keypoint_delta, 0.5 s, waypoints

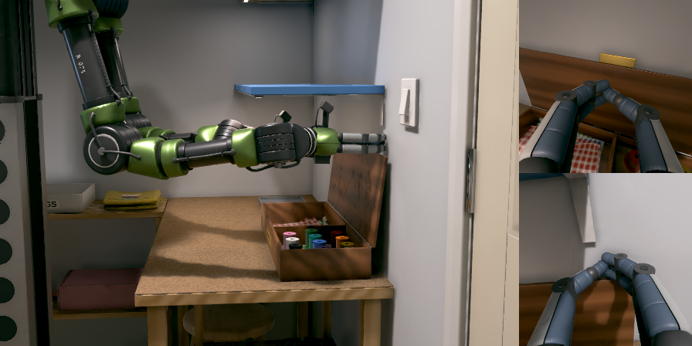R 246 128 1358, 100 3 8, 8 0 -100, 0, tips 0 -5 144, 12 3 147, -12 4 146. L 159 169 1571, 94 14 32, 32 0 -95, 0, tips 0 5 144, 12 -3 146, -12 -3 146. Base. Camera 410, 0 14 99, 100 1 0

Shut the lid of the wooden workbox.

R500506500501500501501500501t500501500i500498499m500499500 L500500500t500500500i500500500m500500500 B500500500
